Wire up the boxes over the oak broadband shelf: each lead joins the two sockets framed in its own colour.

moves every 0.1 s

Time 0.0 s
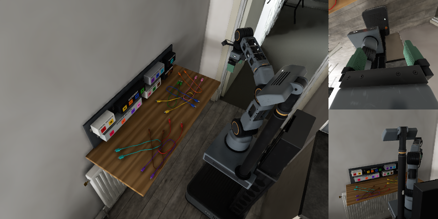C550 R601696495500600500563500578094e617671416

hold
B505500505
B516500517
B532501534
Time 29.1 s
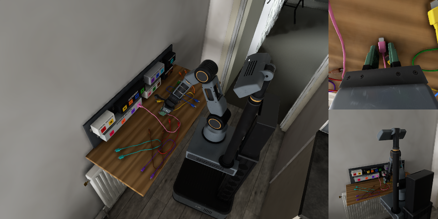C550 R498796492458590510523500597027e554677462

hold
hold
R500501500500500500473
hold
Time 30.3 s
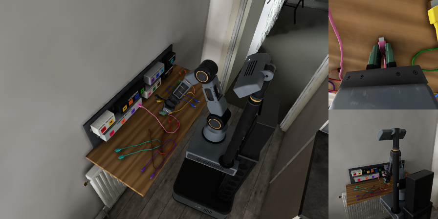C550 R498796492459590510523500597015e554678462

hold
hold
hold
hold
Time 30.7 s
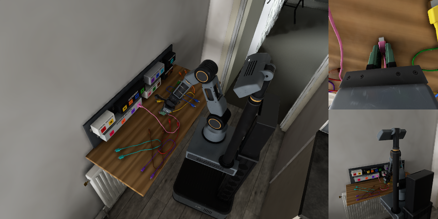C550 R498796492459590510523500597015e554678462

hold
hold
R499500499
R496494500
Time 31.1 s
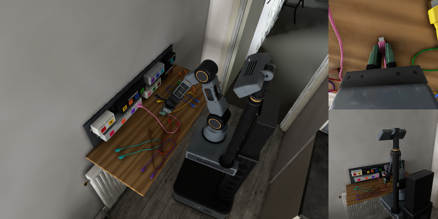C550 R498796492459591510523500597015e554678462

R493488501
R492484502
R492484503
R492483503
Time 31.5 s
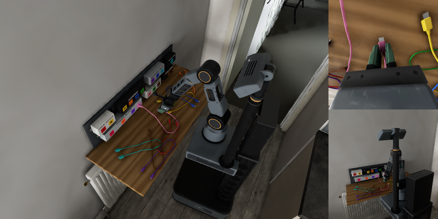C550 R494790493458590510523500597015e557676460

R493483504500501499500
R494479515500506499500
R495478528500511500500
R495484540500515500500
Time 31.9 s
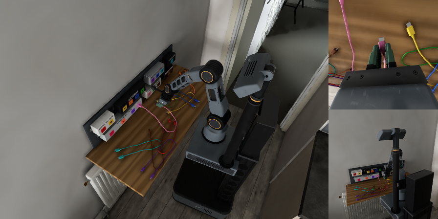C550 R492781501459590514532500595015e560675459

R495491545500516500500
R494496543500515500500
R493496537500513500500
R491497526500509500500
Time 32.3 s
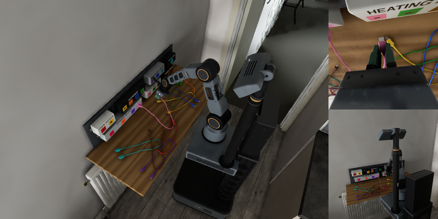C550 R489779517463591521551500586015e556677465

R490498515500506500500
R493499506
R497499501
hold
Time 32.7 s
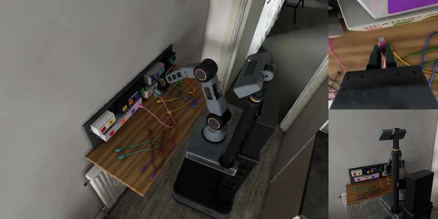C550 R486779520464590523554500584015e554679467

R500500500
hold
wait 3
R497501499
R493502497500500499500
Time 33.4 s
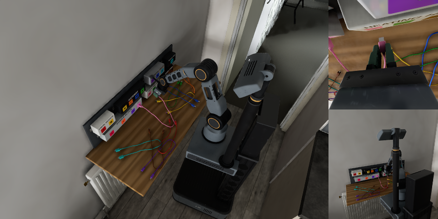C550 R486779520464590522553500585015e554679467

R491503497
R491504498
R492503500
R493501501
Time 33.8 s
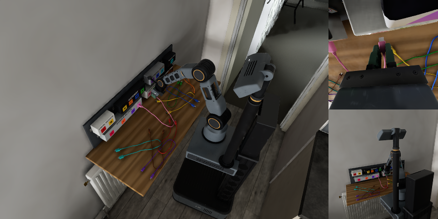C550 R483780519465591522554500584015e551680467

R495500502
R496500502
R496500503
R496500503501500500500
